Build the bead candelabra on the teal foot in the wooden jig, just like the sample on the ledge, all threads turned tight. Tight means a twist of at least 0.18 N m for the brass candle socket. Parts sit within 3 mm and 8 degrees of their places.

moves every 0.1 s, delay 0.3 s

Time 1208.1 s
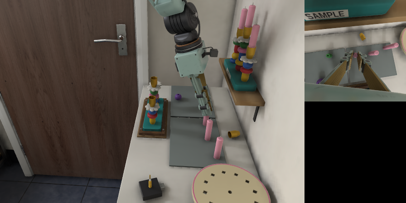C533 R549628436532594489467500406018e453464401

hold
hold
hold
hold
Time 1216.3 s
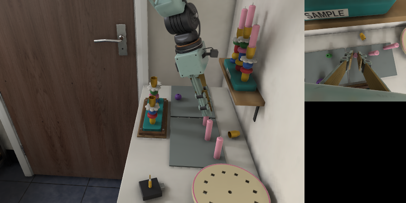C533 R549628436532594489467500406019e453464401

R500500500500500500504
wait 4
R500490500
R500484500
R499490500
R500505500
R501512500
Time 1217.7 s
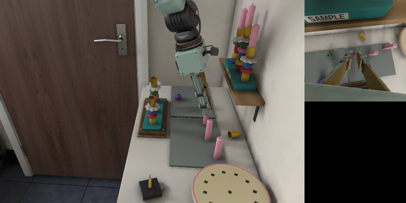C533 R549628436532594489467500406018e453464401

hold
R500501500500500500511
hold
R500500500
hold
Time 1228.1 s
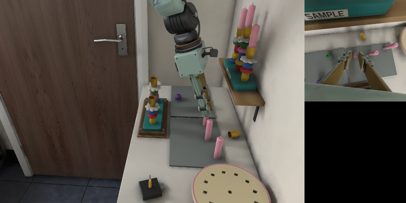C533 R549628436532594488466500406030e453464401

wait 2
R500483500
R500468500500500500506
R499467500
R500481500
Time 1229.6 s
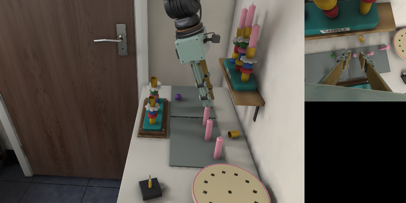C533 R549616436532594489466500406036e449456399

R499522499
R499509500
hold
R500501500
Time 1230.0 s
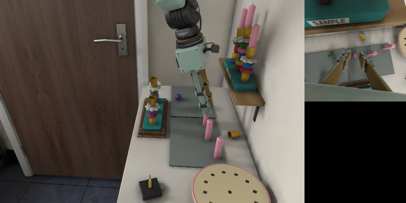C533 R550626436532594488466500406036e453463401

R500500500500500500478
hold
hold
hold
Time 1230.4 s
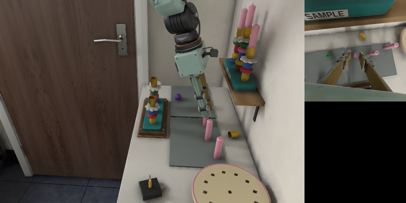C533 R549628436532594489466500406036e453464401

hold
hold
hold
hold
hold
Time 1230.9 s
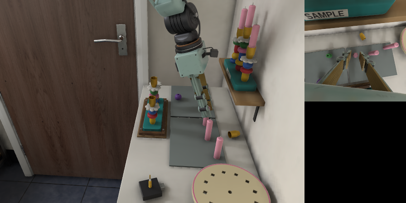C533 R549628436532594489466500406021e453464401

hold
R500491500500500500493
R500484500500500500504
R500490500
R501504500
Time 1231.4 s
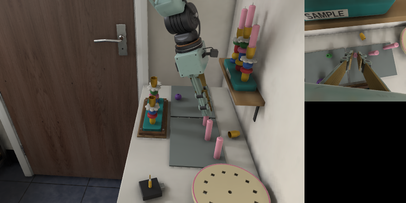C533 R549628436532594489466500406019e452463401

R501512500
R500510500
hold
hold
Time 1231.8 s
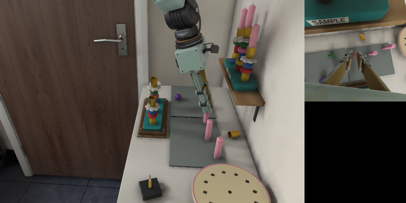C533 R550626436532594488466500406018e452463401

hold
hold
R500501500500500500511
hold
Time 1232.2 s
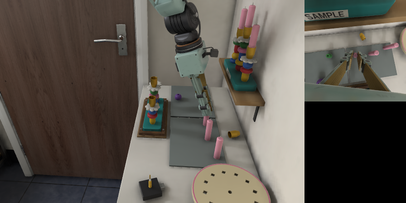C533 R550628436532594489466500406018e453464401

hold
hold
hold
hold
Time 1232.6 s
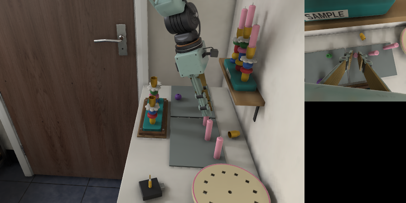C533 R550628436532594489466500406030e453464401

R500483500
R500468500500500500506
R499467500
R500480500
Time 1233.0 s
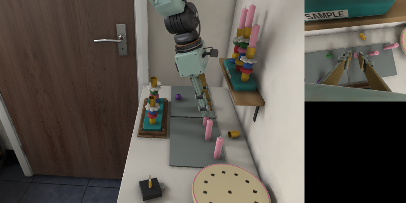C533 R550626436532594489466500406030e452462401

R500493499
hold
hold
hold
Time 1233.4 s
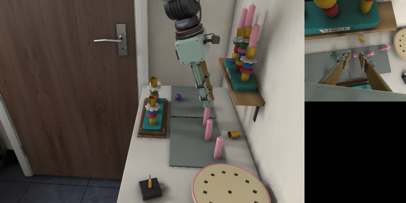C533 R549616436532594489466500406036e449456399

hold
hold
R500515500
R500529501
R501533501
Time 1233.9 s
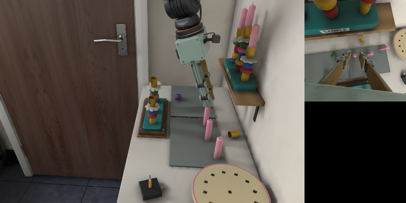C533 R549616436532594489466500406036e449456399

R500523500
R500510500
hold
hold
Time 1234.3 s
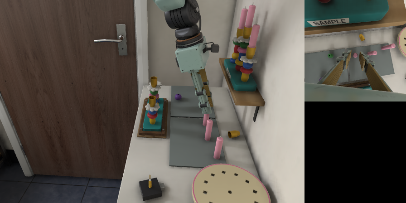C533 R550627436532594488466500406036e453464401

R499500500500500500478
hold
hold
hold
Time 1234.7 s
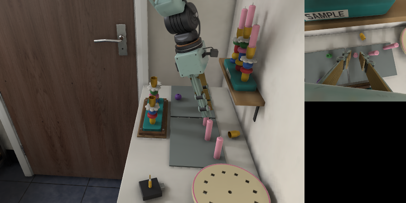C533 R550628436532594489466500406036e453464401

hold
hold
R500500500500500500493
R500500500500500500504
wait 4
R500491500
R500484500
R500489500
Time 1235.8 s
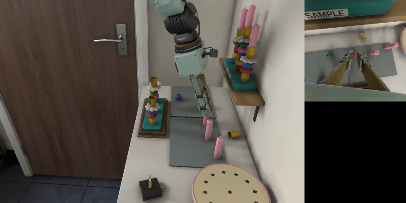C533 R549628436532594489466500406018e453464401

R500504500
R500512500
R500510500
R500506500
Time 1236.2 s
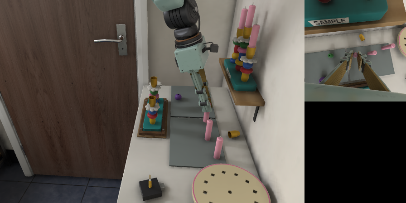C533 R549624436532594489466500406018e452462401

hold
hold
hold
R500500500500500500511
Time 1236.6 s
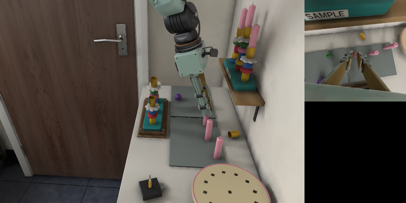C533 R549628436532594488466500406018e453464401

hold
hold
hold
hold
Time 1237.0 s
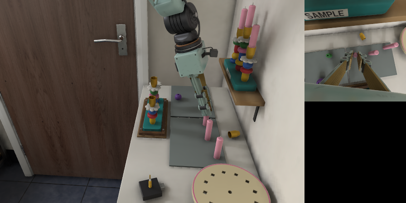C533 R549628436532594489466500406030e453464401

hold
R500483500
R500468500500500500506
R500466500
R501480500
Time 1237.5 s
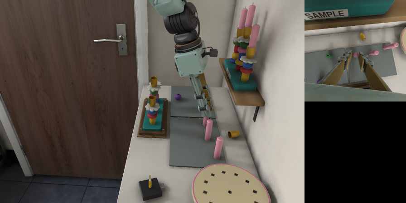C533 R549626436532594488467500406030e452462401

R500493499
hold
hold
hold
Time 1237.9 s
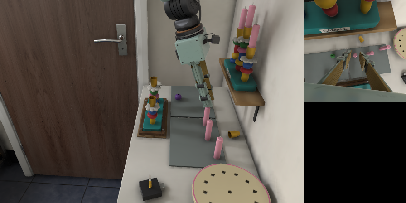C533 R549616436532594489466500406036e449456399

hold
hold
R501516500
R501530500
R501533500
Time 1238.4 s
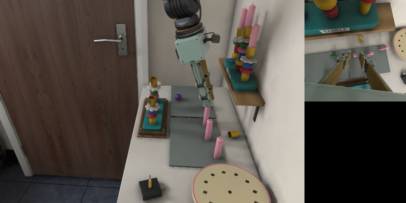C533 R549616436532594489466500406036e449456399

R500522500
R500510500
hold
hold
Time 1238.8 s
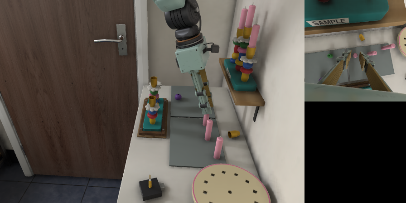C533 R550626436532594488466500406036e453463401

R500499500500500500478
hold
hold
hold
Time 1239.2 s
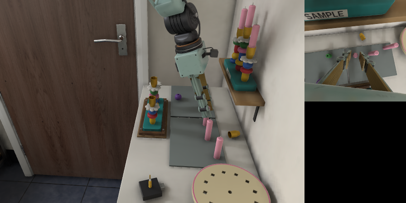C533 R550628436532594489466500406036e453464401

hold
hold
R500500500500500500493
R500500500500500500504
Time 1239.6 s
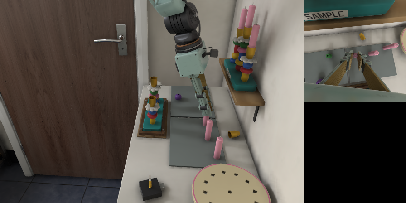C533 R550628436532594488466500406018e453464401

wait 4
R500491500
R500484500
R499490500
R500504500
R501511500
R501510500
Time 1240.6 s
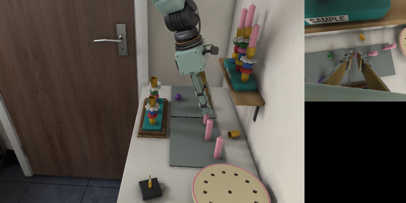C533 R549624436532594489467500406018e451461400

hold
R500503500
hold
hold
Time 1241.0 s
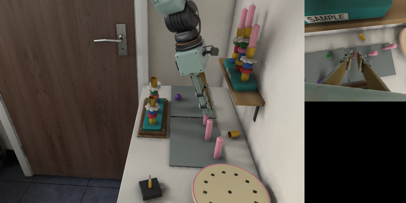C533 R550628436532594488466500406018e453464401

R500500500500500500511
hold
hold
hold
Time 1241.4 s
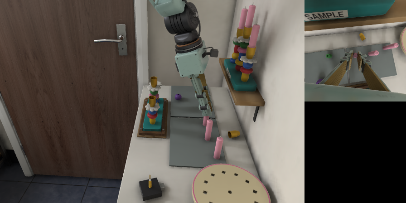C533 R550628436532594488466500406018e453464401

hold
hold
R500483500
R499468500500500500506
R498467500
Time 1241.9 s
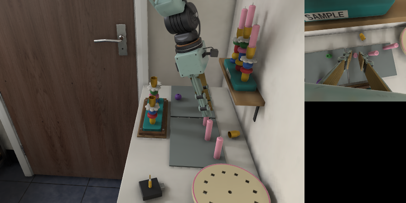C533 R550628436532594488466500406030e453464401

R499481501
R500493500
hold
hold
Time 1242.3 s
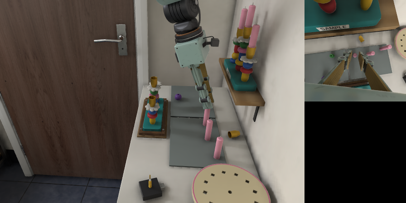C533 R549617436533594489467500406035e449457399

hold
hold
hold
R500515500
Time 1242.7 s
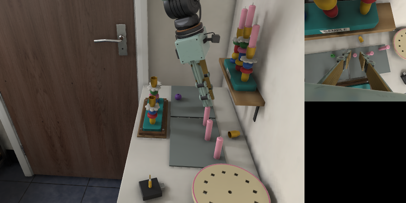C533 R549616436532594488466500406036e449456399

R501530500
R501533501
R500523500
R500509500
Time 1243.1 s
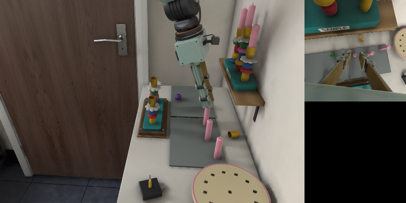C533 R550622436532594488466500406036e451460400

R500504500
R499500500
R499500500500500500478
hold
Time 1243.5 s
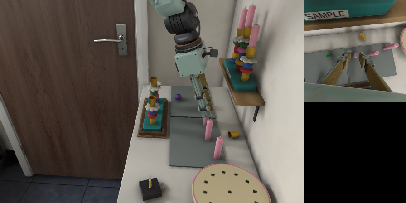C533 R550628436532594488466500406036e453464401

hold
hold
hold
hold
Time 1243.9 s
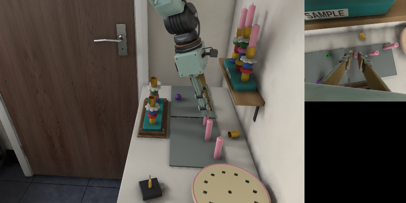C533 R549628436532594488466500406018e453464402

R500500500500500500493
R500500500500500500504
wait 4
R500491500
R500484500
R499490500
R500504500
R501511500
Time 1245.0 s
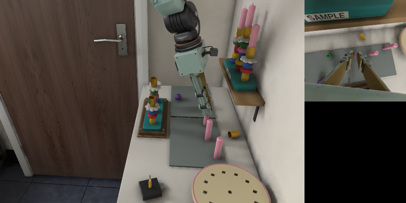C533 R549624436533594488467500406018e452462401

R500510500
hold
R500503500
hold
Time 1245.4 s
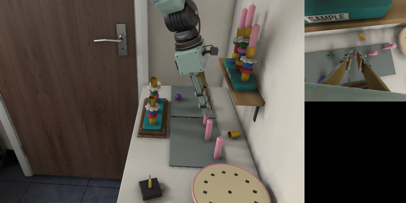C533 R549627436532594488466500406018e452463401

hold
R500500500500500500511
hold
hold
hold
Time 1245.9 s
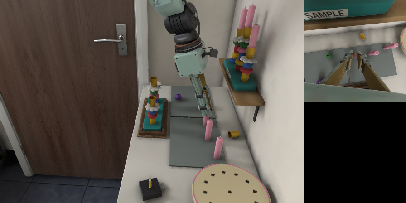C533 R549628436532594488466500406019e453464402

hold
hold
hold
hold
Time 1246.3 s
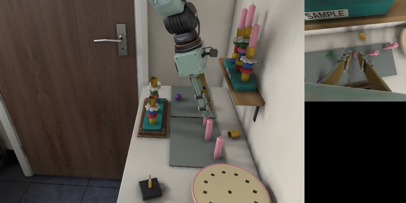C533 R549628436532594488466500406030e453464402

hold
R500483500
R500468500500500500506
R499466500
R500480500
R500493499500500501500
hold
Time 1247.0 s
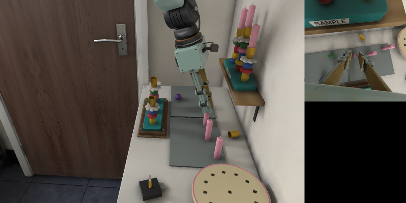C533 R549619436533594489466500406033e449457399

R501500500
hold
hold
hold
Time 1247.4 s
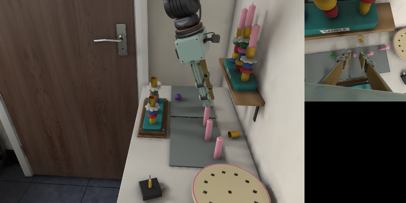C533 R549616436532594489467500406036e449456399

R500516501
R500530501
R501533500
R500522499
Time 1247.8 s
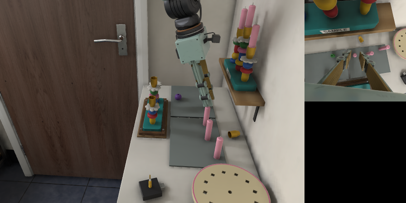C533 R549617436532594489466500406036e450458399

R500510500
hold
hold
R500499500500500500478
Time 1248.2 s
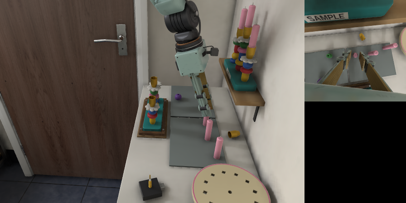C533 R550628436532594489467500406036e453464401

hold
hold
hold
hold
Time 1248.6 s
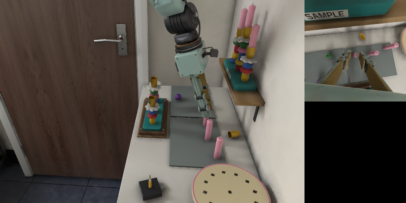C533 R550628436532594489467500406029e453464401

hold
R500500500500500500493
R500500500500500500504
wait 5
R500491500
R500484500
R499490500
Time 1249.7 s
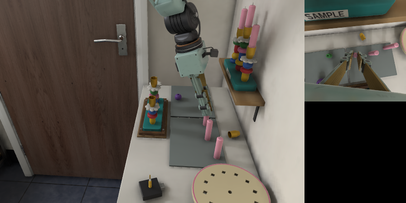C533 R550628436532594489467500406018e453464401

R500504500
R501512500
R500510500
R500506500
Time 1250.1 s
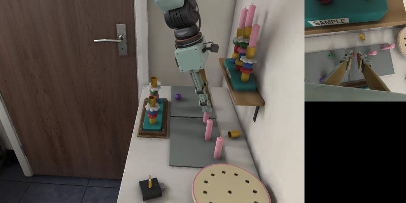C533 R549625436532594489466500406018e452462401

hold
hold
hold
R500501500500500500511
